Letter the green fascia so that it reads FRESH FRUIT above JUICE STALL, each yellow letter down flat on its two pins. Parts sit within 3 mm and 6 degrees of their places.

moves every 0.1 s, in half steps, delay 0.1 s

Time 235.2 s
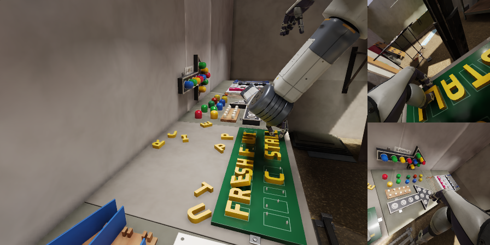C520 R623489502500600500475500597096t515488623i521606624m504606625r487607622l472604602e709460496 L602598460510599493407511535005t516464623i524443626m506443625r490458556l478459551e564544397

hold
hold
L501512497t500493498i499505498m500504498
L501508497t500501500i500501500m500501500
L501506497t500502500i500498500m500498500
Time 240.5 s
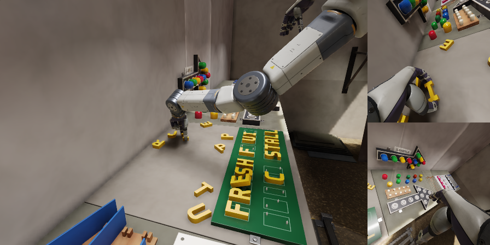C520 R623490503500600500475500597096t515488623i521606624m504606625r487607622l472604602e709460496 L500596470512599502512500401050t515486624i524421625m506421625r491460560l479460554e549533387

L543456434499540498500
L560472408499554498500
L567488400499560498500r499499498l500499498
L567496400499562498500
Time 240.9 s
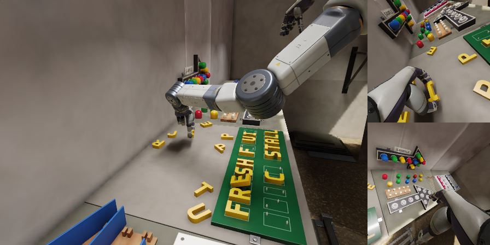C520 R623489503500600500475500597096t515488623i521606624m504606625r487607622l472604602e709460496 L511589452512599497477500403050t515486624i524421625m507421625r490459557l478459552e548530372

L569500399499562498500
L569498399499562498500r500498499
L570500398499564498500
L570500398498564497500
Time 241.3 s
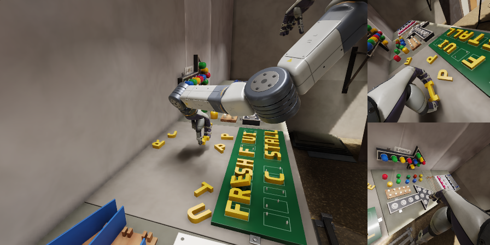C520 R623489503500600500475500597096t515488623i521606624m504606625r487607622l472604602e709460496 L522589435509599492444499417050t515486624i524421625m507421625r490457556l478458551e549527358

L570500398498564497500
L569500399499562498500
L569500399499562498500
L570500398499562498500
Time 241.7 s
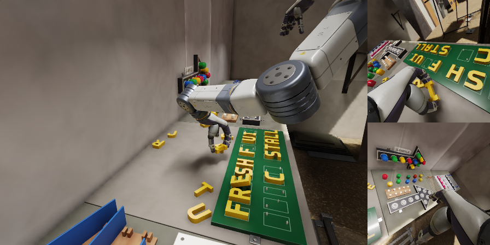C520 R623489503500600500475500597096t515488623i521606624m504606625r487607622l472604602e709460496 L536589413506599488413499451050t515486624i524421625m507421625r490457556l478458551e552523346

L570500398499562498500
L570500398499562498500
L568500397497562499500
L568502397497562499500
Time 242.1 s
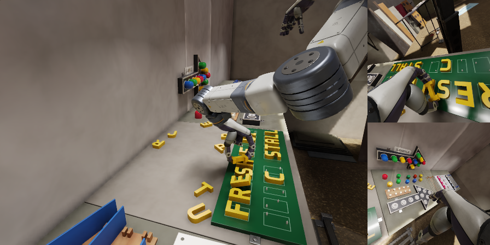C520 R623489503500600500475500597096t515488623i521606624m504606625r487607622l472604602e709460496 L548589396501599487401499484050t515486624i524421625m507421625r490457556l478458551e556516334

L569504399497562499500
L566506405499558498500
L556510417499550498500
L542516437499538498500e521482472
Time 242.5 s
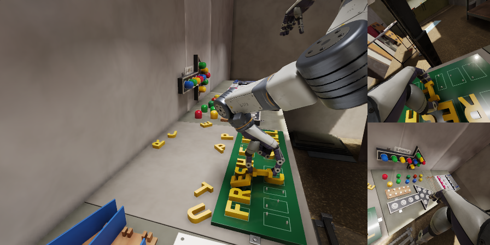C520 R623489503500600500475500597096t515488623i521606624m504606625r487607622l472604602e709460496 L559590378496599487403499523050t515486624i524421625m507421625r490457556l478458551e560508325

L527520459500524500500e527506482
L515518478500512500500e526516490
L507510492e516512496
L502504499497502499500e505510501
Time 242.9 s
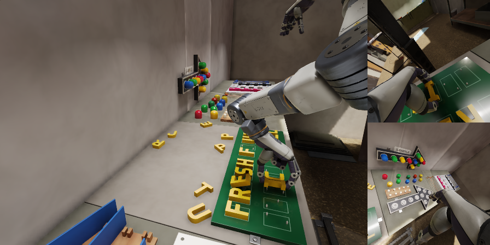C520 R623489503500600500475500597096t515488623i521606624m504606625r487607622l472604602e709460496 L563593372495599487406499534050t515486624i524421625m507421625r490457556l478458551e564509322

Le499504503
hold
hold
L503506501503498501500
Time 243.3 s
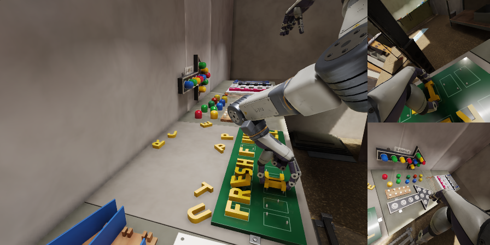C520 R623489503500600500475500597096t515488623i521606624m504606625r487607622l472604602e709460496 L563593372495599486406500534050t515486624i524421625m507421625r490457556l478458551e564510323

L505512501505496501500
L505514501
L503512501
L498510501
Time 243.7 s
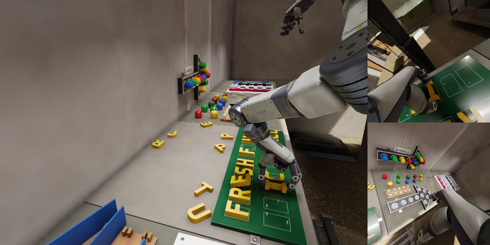C520 R623489503500600500475500597096t515488623i521606624m504606625r487607622l472604602e709460496 L564596372494599489405498533050t515486624i524421625m507421625r490457556l478458551e566511322

L498510501
L500512500
L500512500
L500516500
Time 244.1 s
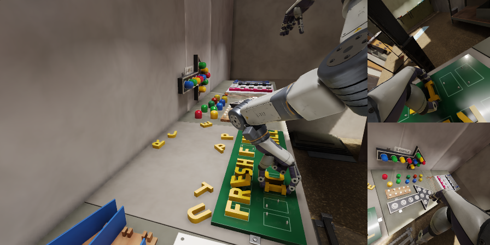C520 R623489503500600500475500597096t515488623i521606624m504606625r487607622l472604602e709460496 L564597372494599488405499533050t515486624i524421625m507421625r490457556l478458551e566512323

L498516501
L498514501
hold
hold
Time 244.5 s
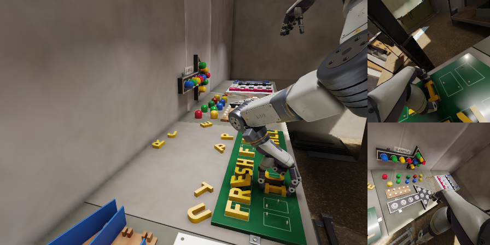C520 R623489503500600500475500597096t515488623i521606624m504606625r487607622l472604602e709460496 L564598372495599488406499533050t516487624i524421625m507421624r490457556l478458551e565512323

hold
L497508499t500491499i499504500m499503500
L497506499t500501500i500501500m500501500
L497504499t500502500i500498500m500498500
Lt500504500i500496500m500496500
L498502501t500504500i500494500m500494501r500501502l500501501
L498498501i500495500m500493501r500503503l500500503
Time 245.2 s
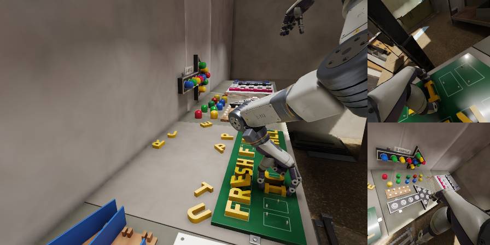C520 R623489503500600500475500597096t515488623i521606624m504606625r487607622l472604602e709460496 L564598372495599489405499533057t515491624i524417625m507419623r490457556l478458551e565512323

L500488500m499492502r500502506l500501503
L497476499500498500500t500502500i500497500m499491502r500501504l501503504
L482462501502490499500m499497501r500500503l501502505
L458454503502478499500m500501500r500500502l500500503
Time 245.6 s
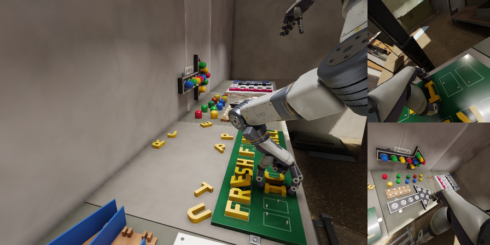C520 R623489503500600500475500597096t515488623i521606624m504606625r487607622l472604602e709460496 L563594373495599489405499531067t515493624i524413625m506410626r490459561l479461556e565510322

L421462503504456500500r500500502l500499503
L390478505506440499500r500500502l500500502
L375494507511430499500r500500502
L371502507511428499500r500500502
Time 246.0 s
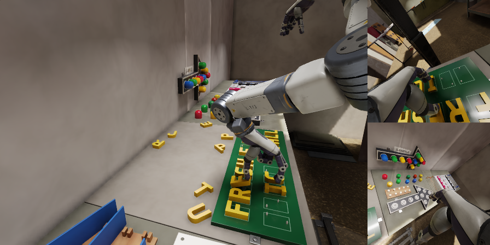C520 R623489503500600500475500597096t515488623i521606624m504606625r487607622l472604602e709460496 L545589374500600492400499496066t515494624i524413625m506412625r490460564l478461559e565511322

L371506507510426501500r500500502
L373508508508430502500
L389512508507438505500
L404516506506446506500
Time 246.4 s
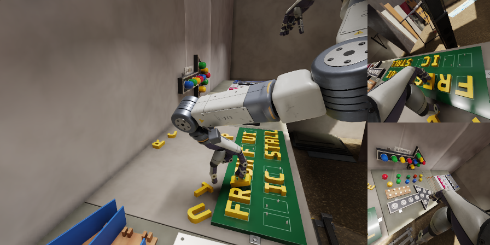C520 R623489503500600500475500597096t515488623i521606624m504606625r487607622l472604602e709460496 L521590376502600499412501452066t515494624i524413625m506412625r490460566l478461559e562517329

L435520503503462505500
L457520501502476503500
L480514502
hold
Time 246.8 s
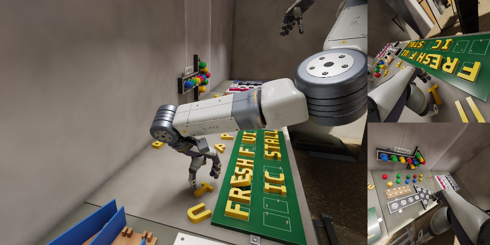C520 R623489503500600500475500597096t515488623i521606624m504606625r487607622l472604602e709460496 L512593376500600501423501436066t515494624i524413625m506412625r490460566l478461559e559520333

hold
hold
L500514500498500501500
L500528500
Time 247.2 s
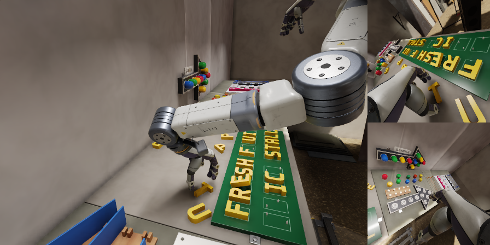C520 R623489503500600500475500597096t515488623i521606624m504606625r487607622l472604602e709460496 L512594377500600501423500436066t515494624i524413625m506412625r490460566l478461559e559520334

L500536500
L500532500t500494500i499507500m500506500
L500524500t500488500i499513500m500512500
L500514500m500512500
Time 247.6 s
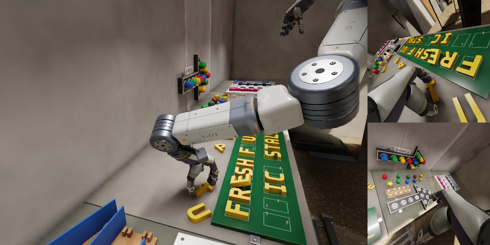C520 R623489503500600500475500597096t515488623i521606624m504606625r487607622l472604602e709460496 L512600377500600500423500436060t515491624i524416625m506415625r490460566l478461559e559522336

L500506500t500496500i500502500m500502499
Lt500491499i500503500m500501499r500500498l501500498
Lt501484498i499506499m500504498r500500497
Ll501499497
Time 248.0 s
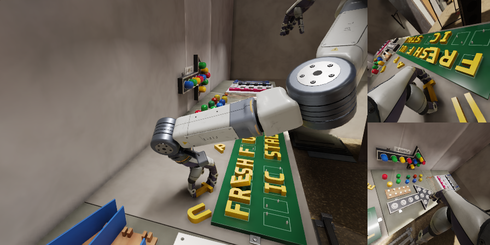C520 R623489503500600500475500597096t515488623i521606624m504606625r487607622l472604602e709460496 L512601377499600500423500436051t515486624i524420625m506420625r490460564l479461558e559522337

Lt501484498i499509499m500508499r500500497
L501496502r500500497l501500498
L501486502t501484498l500500498
L503470505500498500500r500500497l500500498
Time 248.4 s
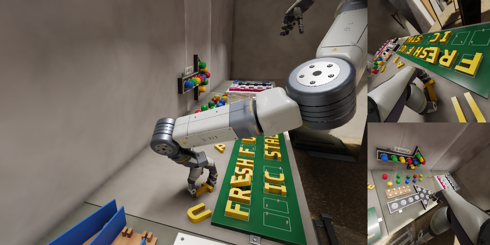C520 R623489503500600500475500597096t515488623i521606624m504606625r487607622l472604602e709460496 L512600377499600500423500436050t515486624i523421625m506420625r490460561l479460556e559522336

L508452514500492500500
L523446535499480498500r500499497l500499498
L541456564499462498500
L557474587500450500500
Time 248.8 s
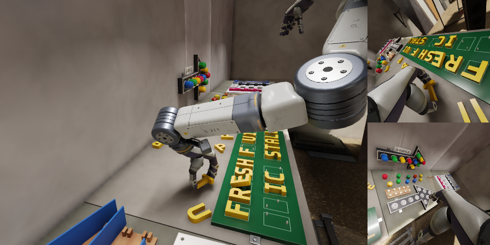C520 R623489503500600500475500597096t515488623i521606624m504606625r487607622l472604602e709460496 L514592381500600499429499430050t515486624i523421625m506420625r490459558l479460553e564521331

L563488598500444500500r499499498l500499498
L563494602500442500500
L563500602500442500500
L563500602502442499500r500498499
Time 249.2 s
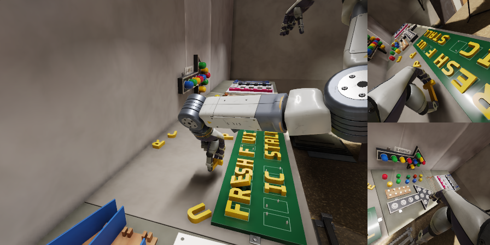C520 R623489503500600500475500597096t515488623i521606624m504606625r487607622l472604602e709460496 L526589399500600498459498409050t515486624i523421625m506420625r490458556l478458551e575528329

L562500600502442499500
L563500602502442499500
L565500601500442500500
L565500601502442499500
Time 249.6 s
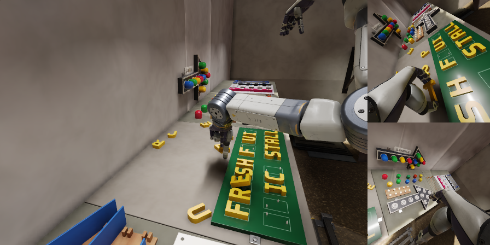C520 R623489503500600500475500597096t515488623i521606624m504606625r487607622l472604602e709460496 L538590419500600499496499400050t515486624i523421625m506420625r490457556l478458551e585537333

L562500600502442499500
L562500600500442500500e576570581
L562500600500442500500e560558581
L562500600500442500500e540546578
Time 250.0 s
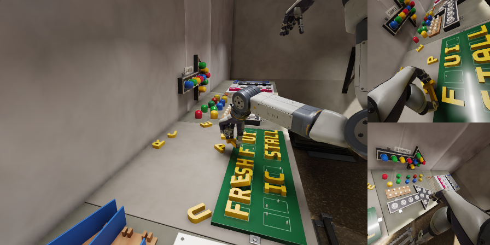C520 R623489503500600500475500597096t515488623i521606624m504606625r487607622l472604602e709460496 L551590438501600499533499406050t515486624i523421625m506420625r490457556l478458551e599549346

L561500599500442500500e528540581
L559500600500442500500e522536591
L559500600498442501500e518530600
L562502600499442503500e510524607
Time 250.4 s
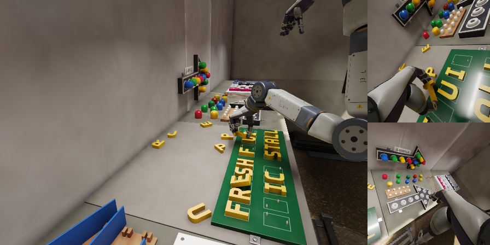C520 R623489503500600500475500597096t515488623i521606624m504606625r487607622l472604602e709460496 L564590459502600500569498428050t515486624i523421625m506420625r490457556l478458551e603556363

L562504600501442502500e503520614
L558508594501446502500e496512610
L549510582500452500500e491504602
L537514562500464500500e491498581
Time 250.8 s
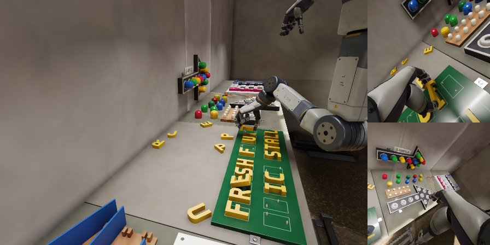C520 R623489503500600500475500597096t515488623i521606624m504606625r487607622l472604602e709460496 L576591477501600500590499457050t515486624i523421625m506420625r490457556l478458551e604559384

L523518540500476500500e492498551
L514518520500488500500e494498526
hold
hold
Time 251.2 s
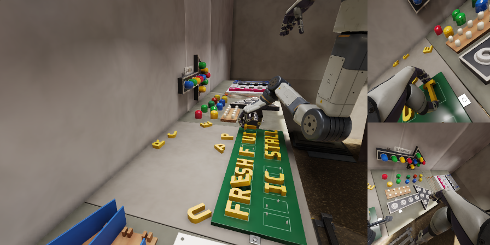C520 R623489503500600500475500597096t515488623i521606624m504606625r487607622l472604602e709460496 L579594483501600500594499467050t515486624i523421625m506420625r490457556l478458551e603558391

hold
hold
hold
hold
L499504498500498500500e493500500
